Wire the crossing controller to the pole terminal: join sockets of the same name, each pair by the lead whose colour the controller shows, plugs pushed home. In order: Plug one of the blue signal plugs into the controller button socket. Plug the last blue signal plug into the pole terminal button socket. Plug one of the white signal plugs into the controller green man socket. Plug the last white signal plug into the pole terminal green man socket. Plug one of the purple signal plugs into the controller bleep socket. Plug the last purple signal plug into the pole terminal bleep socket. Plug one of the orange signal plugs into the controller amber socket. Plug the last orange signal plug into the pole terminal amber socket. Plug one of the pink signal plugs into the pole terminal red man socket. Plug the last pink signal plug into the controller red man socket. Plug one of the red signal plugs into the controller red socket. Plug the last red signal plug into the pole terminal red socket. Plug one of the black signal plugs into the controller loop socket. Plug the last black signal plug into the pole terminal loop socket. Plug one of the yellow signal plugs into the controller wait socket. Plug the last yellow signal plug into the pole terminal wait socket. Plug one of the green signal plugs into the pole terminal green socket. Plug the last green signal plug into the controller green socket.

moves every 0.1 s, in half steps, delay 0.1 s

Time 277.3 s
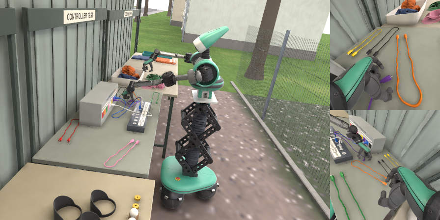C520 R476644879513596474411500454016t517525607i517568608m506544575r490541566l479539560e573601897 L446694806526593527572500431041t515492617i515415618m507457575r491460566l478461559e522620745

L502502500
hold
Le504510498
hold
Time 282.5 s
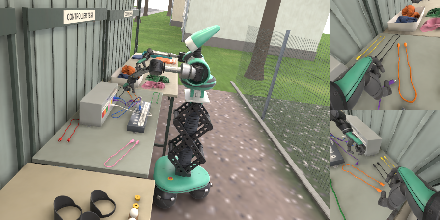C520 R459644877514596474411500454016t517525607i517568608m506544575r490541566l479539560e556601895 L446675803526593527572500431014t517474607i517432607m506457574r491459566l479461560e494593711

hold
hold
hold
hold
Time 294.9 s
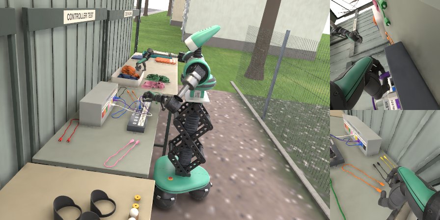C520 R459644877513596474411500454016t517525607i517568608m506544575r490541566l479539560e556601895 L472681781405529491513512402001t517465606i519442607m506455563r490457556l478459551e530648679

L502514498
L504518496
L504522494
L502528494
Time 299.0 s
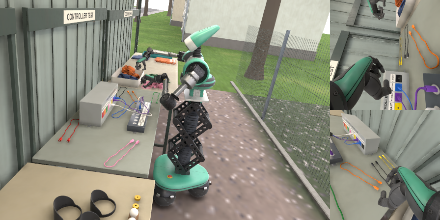C520 R458644887513596474411500454016t517525607i517568608m506544575r490541566l479539560e554601909 L468652792426565484546532417012t517472607i517434608m506456574r490460566l479461559e521646700

B511445500
B510448500
B509454500
B507463499
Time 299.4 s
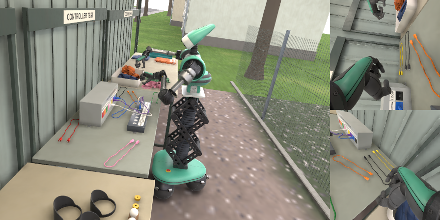C520 R455645909513596474411500454016t517525607i517568608m506544575r490541566l479539560e552601926 L465652813426565484546531417012t517472607i517434608m506456574r490460566l479461559e519646717

B505473500
B502486500
hold
hold
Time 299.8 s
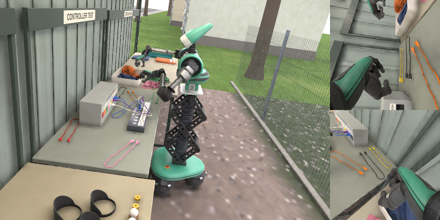C520 R453645922513595473411500454016t517525607i517568608m506544575r490541566l479539560e550601938 L463652826426565483546531417012t517472607i517434608m506456574r490460566l479461559e517647729

hold
hold
hold
hold
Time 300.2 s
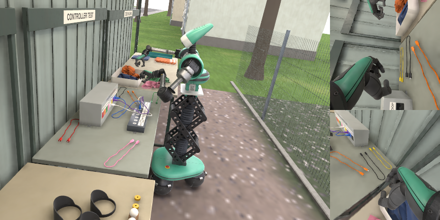C520 R454644919513596474411500454016t517525607i517568608m506544575r490541566l479539560e550601938 L463652824426565484546532417012t517472607i517434608m506456574r490460566l479461559e517646729

hold
hold
hold
hold
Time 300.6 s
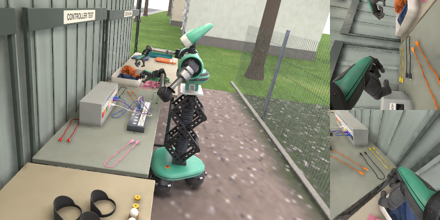C520 R453644920513596474411500454016t517525607i517568608m506544575r490541566l479539560e550601938 L463652825426565484546532417012t517472607i517434608m506456574r490460566l479461559e517646729

L488496505
L476492509504498496500
L467486520511490485500
L463486530519484475500
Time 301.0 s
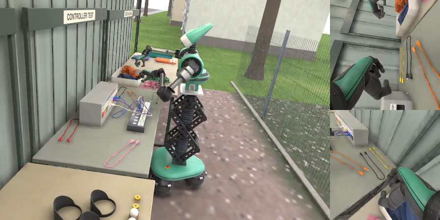C520 R454644920513596474411500454016t517525607i517568608m506544575r490541566l479539560e550601938 L461651825427566484547532418012t517472607i517434608m506456574r490460566l479461559e516646730

L460488546524478469500
L463494560528476466500
L468500572530476464500
L472506578530476464500
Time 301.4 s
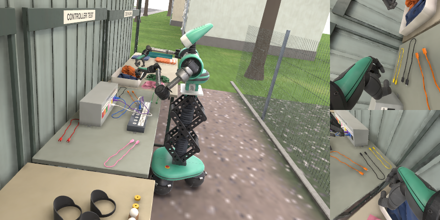C520 R453644920513596474411500454016t517525607i517568608m506544575r490541566l479539560e550601938 L453650836448584488567532433012t517472607i517434608m506456574r490460566l479461559e511648751

L476516583530474464500e495494596
L480526585530474464500t500503500i500497500e490484585
L484538583532476464500e481470563
L486550579532476464500e476464545
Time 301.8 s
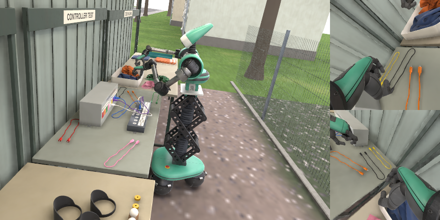C520 R453644920513596474411500454016t517525607i517568608m506544575r490541566l479539560e550601938 L449654854473596500585524453014t517474607i517432608m506456574r490460566l479461559e509645768

L488564569530474464500e478464535
L491578559530474464500e483472527
L494594546528478468500e489480515
L496604532525482475500e492486506
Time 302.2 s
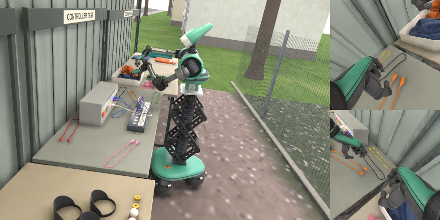C520 R453644920513596474411500454016t517525607i517568608m506544575r490541566l479539560e550601938 L448666867495599516595509471016t517475607i517431608m506456574r490460566l479461559e506639774

L497604518515488485500e490486503
L498594506e488484501
L500570500e488486501
L500544498500500500500e492488500
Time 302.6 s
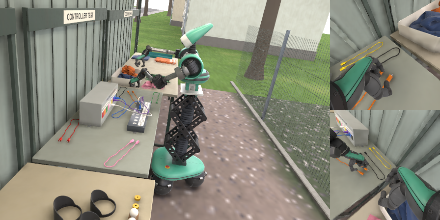C520 R453644920513596474411500454016t517525607i517568608m506544575r490541566l479539560e550601938 L448687873505596527598500480016t517475607i517431608m506456574r490460566l479461559e504636776

L500520498e494494500
L500506498
hold
hold
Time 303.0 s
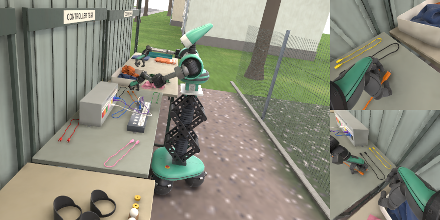C520 R453644920513596474411500454016t517525607i517568608m506544575r490541566l479539560e550601938 L448693872506596527598500480016t517475607i517431608m506456574r490460566l479461559e502634776

hold
L500500500
L498502502
L496504502502502500500e496492502
L494506502502504502500e494488502
L492508500e494488504
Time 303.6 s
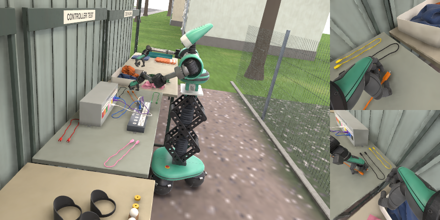C520 R453644920513596474411500454016t517525607i517568608m506544575r490541566l479539560e550601938 L447693873506596527598500480016t517475607i517431608m506456574r490460566l479461559e502634776

L494510502
L492508502500502500500
L496508502
L498510500
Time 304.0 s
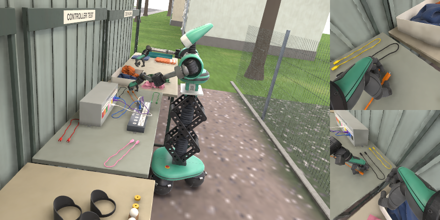C520 R453644920513596474411500454016t517525607i517568608m506544575r490541566l479539560e550601938 L445695873505596527598501478016t517475607i517431608m506456574r490460566l479461559e502632778

L500512500
L500512500
L500512500
L500512500
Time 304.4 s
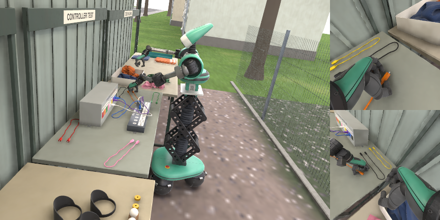C520 R453644920513596474411500454016t517525607i517568608m506544575r490541566l479539560e550601938 L445697873505596527597501478016t517475607i517431608m506456574r490460566l479461559e503633779

L500512500
L500512500
L502510500
L500498500t500501500
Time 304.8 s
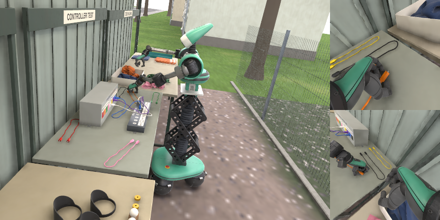C520 R453644920513596474411500454016t517525607i517568608m506544575r490541566l479539560e550601938 L445700874505596528597501478016t517475606i517431608m506456574r490460566l479461559e503633780

L500498500500500500500
hold
hold
hold
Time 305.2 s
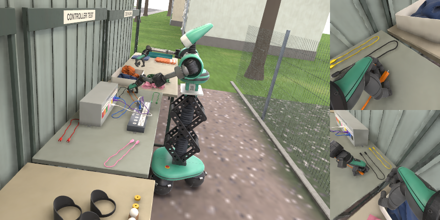C520 R453644920513596474411500454016t517525607i517568608m506544575r490541566l479539560e550601938 L445700874505596528597501478017t517476606i517431608m506456574r490460566l479461559e503634779

hold
Lt500497500i500503500
Lt500495500i500505500
L500500500
Li500505500
Lt500498500i501505500
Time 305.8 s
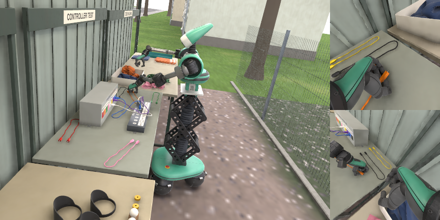C520 R453644920513596474411500454016t517525607i517568608m506544575r490541566l479539560e550601938 L445700874505596528597501478011t517472606i517435608m506456574r490460566l479461559e503634779

Lt500498500i501505500
Lt500497499i501504498r500500499
Lt501487494i502512492m500500497r500500497l500500498
Lt503478488i504519486
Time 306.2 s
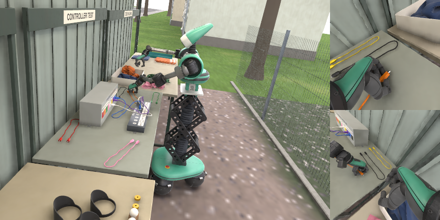C520 R453644920513596474411500454016t517525607i517568608m506544575r490541566l479539560e550601938 L445700874505596528597501478005t517469605i518441606m507456573r490460565l479461559e503634779

Lt503478488i504518488m500500497r500500497l501500497
Lt503477487i504520489m500500497r500500497
Lm500500497r500500497l501499498
Lt504478487i505522486m500500497r500500497l500500498
